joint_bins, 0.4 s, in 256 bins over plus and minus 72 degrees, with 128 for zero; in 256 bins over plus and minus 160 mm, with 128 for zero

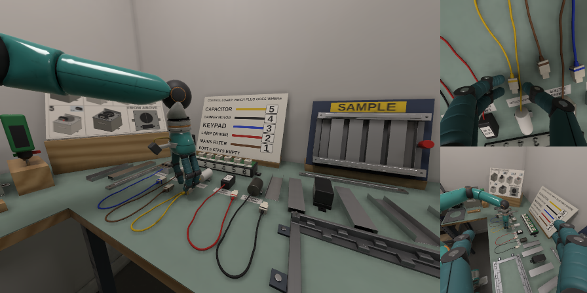R joints 75 59 -7 107 -71 79 -96, 422 -105 485, 28 86 -43, 96 -28 7, 126, tips 0 -75 146, 12 74 147, -12 74 147. L joints 72 67 -68 93 86 -79 -69, 492 301 38, 3 -1 -100, 34 94 0, 29, tips 0 23 146, 12 -22 147, -12 -22 147. Torso joints 484. Base. Head 26 14. Camera 192 41 240, 87 43 -25, 44 -90 0

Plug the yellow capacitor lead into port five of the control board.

128 128 128 128 128 128 128 255 128 128 128 128 128 128 128 128 128 125 126 127 127 126 131 128 58 128 128 128 128 128 128 128 128 128 128 128 128 128 128 128
